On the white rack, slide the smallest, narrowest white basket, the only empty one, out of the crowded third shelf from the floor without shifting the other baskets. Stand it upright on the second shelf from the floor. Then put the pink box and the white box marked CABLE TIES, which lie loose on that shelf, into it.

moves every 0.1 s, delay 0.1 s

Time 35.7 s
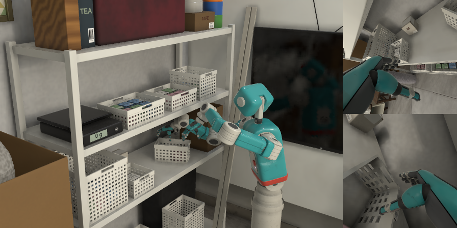C518 R489701769477594526407471523064t510492581i514569582m502569583r492570580l481569568e562697763 L526676698500600500599500514064t510508581i514431582m503430583r492430580l481431568e566652653

R485490524508507501500
R492496522504506499500
R499502521501505496500
R505509520497504494500
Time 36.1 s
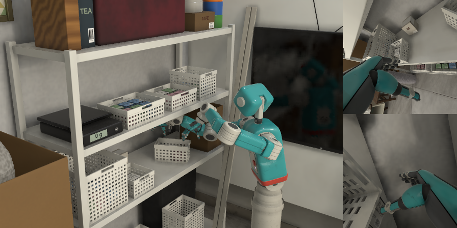C518 R484699779482592535409471530064t510492581i514569582m502569583r492570580l481569568e558690761 L526676698500600500599500514064t510508581i514431582m503430583r492430580l481431568e566652653

R510516519494502492500
R513518516493501492500
R513515512493501494500
R509510506495501496500
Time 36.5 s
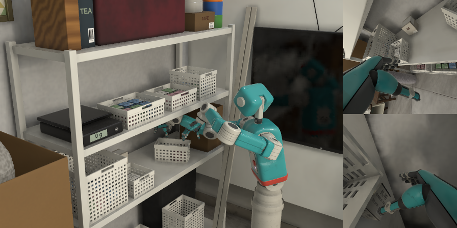C518 R488706786492596526407483534064t510492581i514569582m502569583r492570580l481569568e559690764 L526676698500600500599500514064t510508581i514431582m503430583r492430580l481431568e566652652

R505504502
hold
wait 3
R504498498
hold
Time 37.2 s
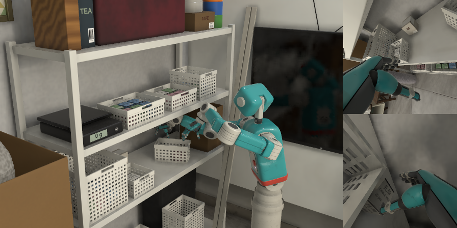C518 R489708787494597524407486535064t510492581i514569582m502569583r492570580l481569568e559690764 L526676698500600500599500514064t510508581i514431582m503430583r492430580l481431568e566652652

hold
hold
R503509501
R503518503499500500500
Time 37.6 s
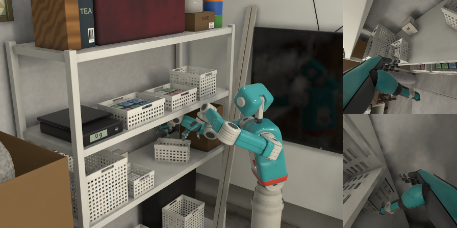C518 R489708786494597524407486535064t510492581i514569582m502569583r492570580l481569568e560691764 L526676698500600500599500514064t510508581i514431582m503430583r492430580l481431568e566652652

R503522503
R503521502
R503518501
R503513500
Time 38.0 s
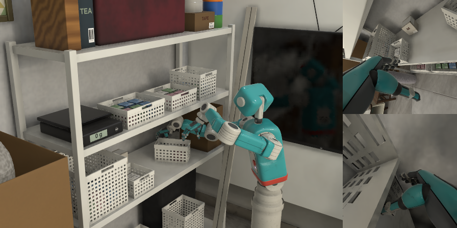C518 R490717788494597523407486535064t510492581i514569582m502569583r492570580l481569568e561694764 L526676698500600500599500514064t510508581i514431582m503430583r492430580l481431568e566652652

R503507500
hold
R503500499
Rm500495499r500495500l500496502
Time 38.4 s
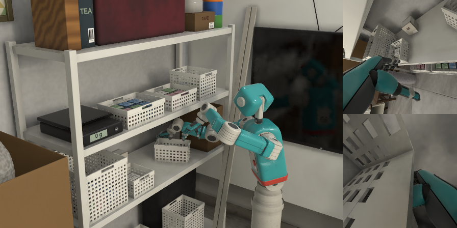C518 R490720788494597523407486535064t510492581i514571581m502569583r492570580l481569568e561694764 L526676698500600500599500514064t510508581i514431582m503430583r492430580l481431568e566652653

hold
Rr500495500
Rm500495500r500495500
Rm500494500r500495500l500497502
Rt500502501m500499501r500497500l500492503
Rt500509502i500495501r500499500l500498501
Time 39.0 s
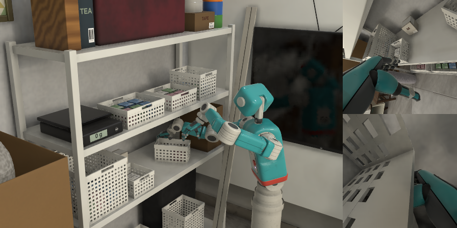C518 R490720788494597523407486535064t510491581i514571582m502563582r492563580l481564570e561694764 L526676698500600500599500514064t510508581i514431582m503430583r492430580l481431568e566652653

Rt500516503i500493502m500498500
Rt500519504i500492503m500495500r500498500
hold
Rt500514502i500491503m500495500r500497501
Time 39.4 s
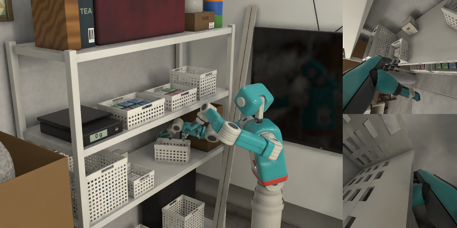C518 R490720788494597523407486535062t510495582i514570582m502564583r492564580l481562571e561694764 L526676698500600500599500514064t510508581i514431582m503430583r492430580l481431568e566652653

Rt500513502r500496501
hold
hold
R502489498502501501500
R501477498504502503500
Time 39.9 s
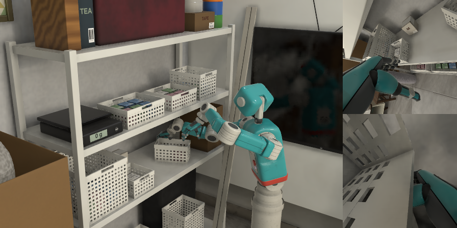C518 R490718788494597524408485535060t510496582i514569582m502563583r491563581l481562571e561694764 L526676698500600500599500514064t510508581i514431582m503430583r492430580l481431568e566652653

R500470497507503506500
R499469496509504507500
R499471496511504508500
R498473496511504509500
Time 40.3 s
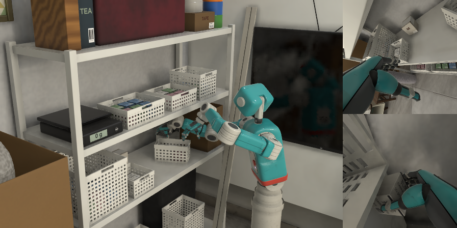C518 R488706788486592536411472537060t510496582i514569582m502563583r491563581l481562571e561694764 L526676698500600500599500514064t510508581i514431582m503430583r492430580l481431568e566652652

R498475496511504509500
R498476494511504509500t499512502r501498500
R500476491511504510500
R502476487511502510500
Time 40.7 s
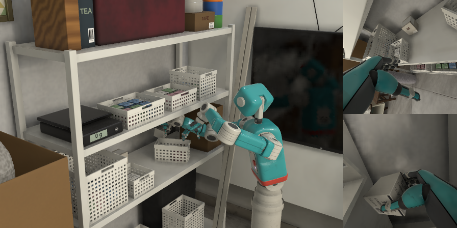C518 R487696786477583551418455536061t510495582i514569582m502563583r492563581l481562571e560694763 L526676698500600500599500514064t510508581i514431582m503430583r492430580l481431568e566652652

R506479482509500509500
R509483477506497508500
R513489471502494506500
R516493467499491504500e507510504
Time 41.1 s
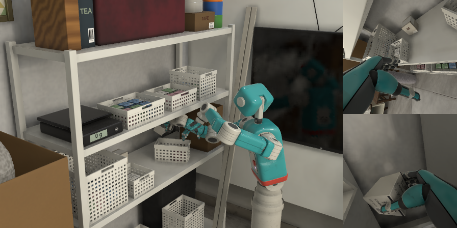C518 R489689777466575557423443529061t509495582i514569582m502562583r492563581l481562571e562697763 L526676698500600500599500514064t510508581i514431582m503430583r492430580l481431568e566652653

R518498466497489502500e508509504
R518501467496489500500
R514503473496491498500t501513502i499494502r500498500
R509504481497493497500
